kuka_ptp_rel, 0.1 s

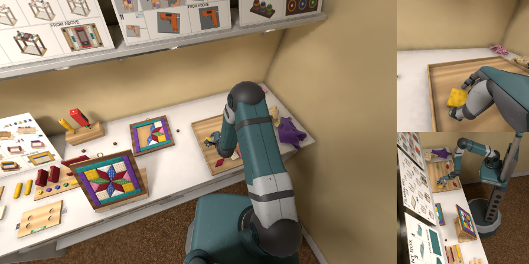R joints -19 60 123 -50 47, 520 194 23, 16 52 -84, 96 -29 0, 36, tips 15 12 124, 15 81 126, 6 44 74. Torso joints 724. Base. Head 9 56. Camera 10 184 864, 55 9 -83, 15 -99 0

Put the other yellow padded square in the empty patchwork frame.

PTP_REL {A1 -0.05, A2 0.08, A3 -0.05, A4 -0.03, A5 0.03}
